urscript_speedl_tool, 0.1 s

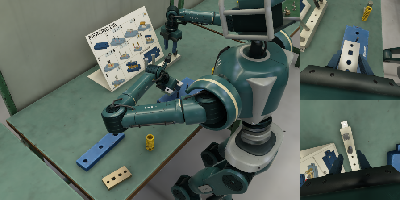R 112 918 1402, -1 100 0, 75 0 -66, 43. L 109 911 1083, 43 75 50, 75 1 -66, 52. Base. Camera 1834, 0 68 73, 100 0 0

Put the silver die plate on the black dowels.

speedl(in_tool([0.000, 0.000, 0.000, 0.00, 0.00, 0.00]), a=5) # right
rq_move(154) # right
speedl(in_tool([0.000, 0.000, 0.000, 0.00, 0.00, 0.00]), a=5) # left
rq_move(156) # left
set_base([0.000, 0.000, 0.00])
